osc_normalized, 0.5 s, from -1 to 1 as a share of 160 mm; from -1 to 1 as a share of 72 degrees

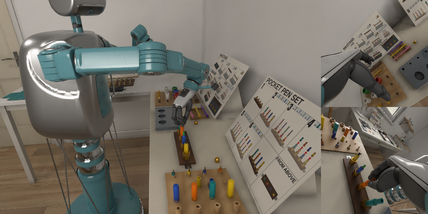R 473 -169 95, -6 -4 -100, -78 -62 7, 3, tips 15 37 124, 24 53 125, 6 56 125. L 409 238 225, 0 0 -100, -100 0 0, 96, tips 15 12 123, 21 -106 124, 4 -106 125. Base. Camera 388 -909 492, 0 92 -40, 100 -3 -7

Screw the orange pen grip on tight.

[-0.003, -0.005, -0.005, -0.002, 0.005, -0.792, 1.00, 0.000, 0.000, 0.000, 0.000, -0.006, 0.000, 0.001, -0.006, -0.003, 0.000, 0.000, 0.000, 0.000, 0.000, 0.000, -1.00, 0.000, 0.000, 0.000, 0.000, 0.000, 0.000, 0.000, 0.000, 0.000, 0.000, 0.000, 0.000]
